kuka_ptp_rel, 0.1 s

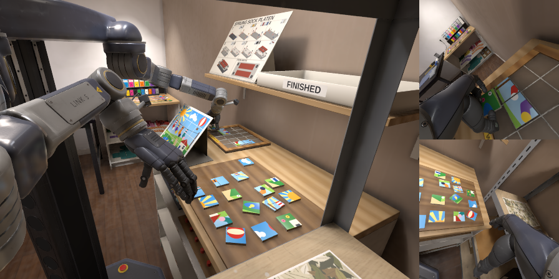R joints 32 77 -95 136 41 -103 98, 343 -80 174, 0 0 -100, 100 0 0, 96, tips 15 -12 123, 21 106 124, 4 106 125, -13 107 122, -28 104 102. L joints 93 74 -104 65 44 -81 110, 262 701 33, 0 0 -100, 57 -82 0, 28, tips 16 -18 107, 16 -77 108, 6 -45 64, -10 -43 57, -22 -41 52. Torso joints 623. Base. Camera 535 -444 458, -23 89 -39, 97 26 1

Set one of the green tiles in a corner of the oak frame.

L: PTP_REL {A1 0.19, A2 -0.22, A3 0.19, A4 -0.44, A5 0.13, A6 -0.02, A7 0.06}
L: GRIP(13.3)
